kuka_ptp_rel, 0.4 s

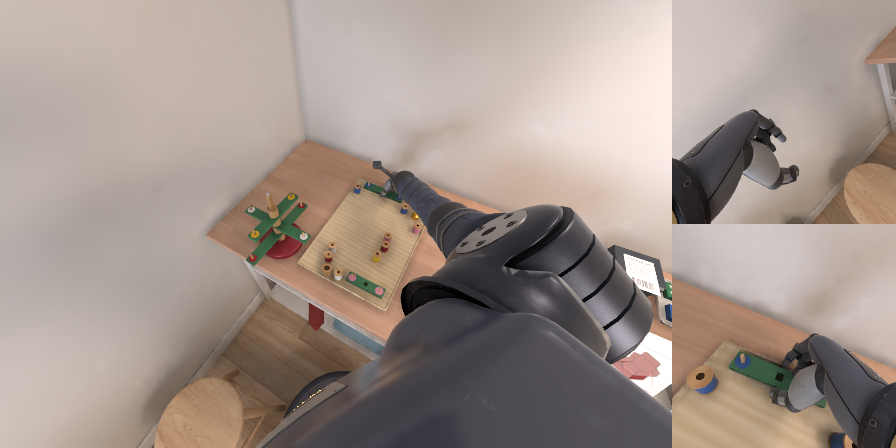R joints 24 38 -6 31 23 -24 60, 530 -655 24, 34 12 -93, 34 -94 0, 23, tips 15 21 124, 15 74 125, 6 44 74, -10 40 66, -21 39 60. L joints 61 109 -110 135 -21 -27 102, 341 405 256, 26 0 -97, -97 0 -26, 26, tips 15 -18 124, 15 -75 126, 7 -44 74, -10 -40 66, -22 -39 60. Torso joints 879. Base. Head -40 54. Camera 106 -47 781, 45 -38 -81, -64 -77 0

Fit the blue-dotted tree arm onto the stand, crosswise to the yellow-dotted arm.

R: GRIP(15.7)
R: SET_thumb({thumb_x 0.1, thumb_y 2.7, thumb_z 0.1})
R: SET_index({index_x 0.1, index_y 0.3, index_z 0.1})
